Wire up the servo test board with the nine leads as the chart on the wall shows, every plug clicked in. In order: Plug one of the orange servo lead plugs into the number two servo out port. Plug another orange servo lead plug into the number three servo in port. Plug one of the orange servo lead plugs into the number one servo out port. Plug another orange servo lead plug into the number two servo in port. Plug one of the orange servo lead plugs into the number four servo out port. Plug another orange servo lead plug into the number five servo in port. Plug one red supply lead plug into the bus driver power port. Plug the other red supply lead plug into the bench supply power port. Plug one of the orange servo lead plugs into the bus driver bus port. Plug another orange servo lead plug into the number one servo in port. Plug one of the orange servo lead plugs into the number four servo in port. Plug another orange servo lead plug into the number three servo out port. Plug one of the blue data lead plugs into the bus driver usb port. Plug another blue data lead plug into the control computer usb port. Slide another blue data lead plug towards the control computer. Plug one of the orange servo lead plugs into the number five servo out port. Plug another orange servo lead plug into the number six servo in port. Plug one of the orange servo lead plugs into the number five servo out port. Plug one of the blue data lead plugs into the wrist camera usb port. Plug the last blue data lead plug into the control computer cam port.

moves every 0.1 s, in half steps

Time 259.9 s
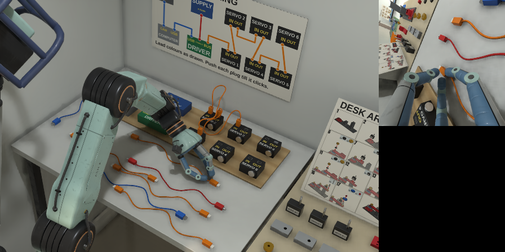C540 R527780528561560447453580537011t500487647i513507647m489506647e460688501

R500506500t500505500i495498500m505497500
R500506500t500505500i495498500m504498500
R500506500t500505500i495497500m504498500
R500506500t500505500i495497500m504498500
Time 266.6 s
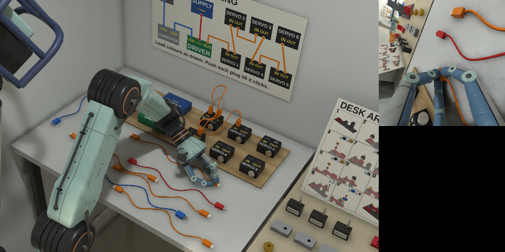C540 R531786527561559447454581537010t500485645i512497643m488496643e463691504

Rt500490498
R504506498501502503500t500493499i469495479m530497480
R501504498t500500501i470498480m530500481
Rt500504501
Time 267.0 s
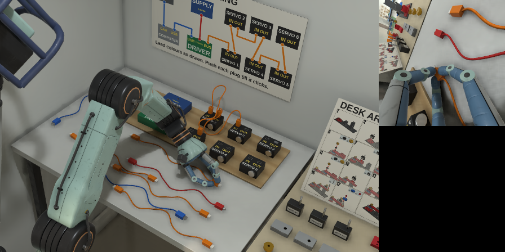C540 R531787527560560447453580538017t500478645i512494642m488492641e463692504

hold
hold
R500504500
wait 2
R500494500
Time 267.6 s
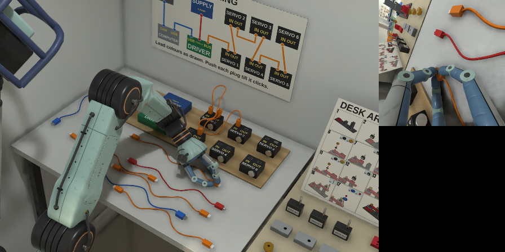C540 R531787527560560447453580538016t500479645i512494642m488492642e463692504

R500482500
R500472500
R500468500
R500464500
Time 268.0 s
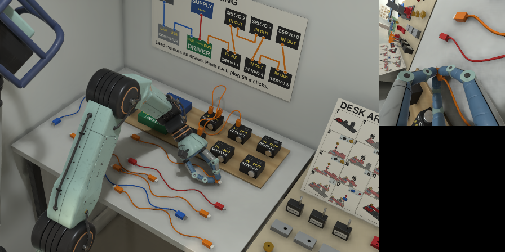C540 R531782527560560447453580538015t500480645i512495642m488493642e462689502

R500464500
R500476500
hold
hold
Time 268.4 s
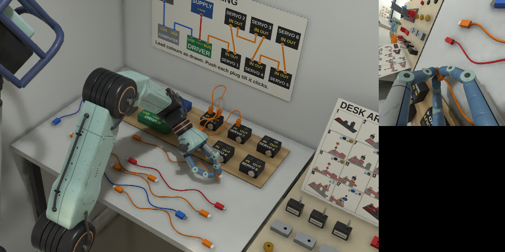C540 R531777527560560447453580537015t500480645i512495642m488493642e460688500

hold
R494474480507508507500
R488450458514518516500
R482444437518524520500
